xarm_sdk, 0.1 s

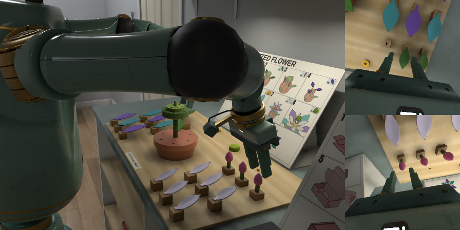R 513 -289 88, 30 0 -95, -1 100 0, 36. L 563 230 87, -26 -1 -97, -2 100 0, 47. Base. Camera 97 -823 434, 34 88 -32, 93 -36 -1
right.set_servo_cartesian([512.7, -288.9, 88.1, -179.8, 17.3, -179.3])
right.set_gripper_position(275)
left.set_servo_cartesian([562.8, 230.1, 86.5, -179.9, -15.1, -178.6])
left.set_gripper_position(364)
base.move(0.0, 0.0, 0.0)

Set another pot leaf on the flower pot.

right.set_servo_cartesian([512.6, -289.0, 88.1, -179.8, 17.3, -179.3])
left.set_servo_cartesian([570.0, 240.0, 78.0, -180.6, -14.8, -179.9])
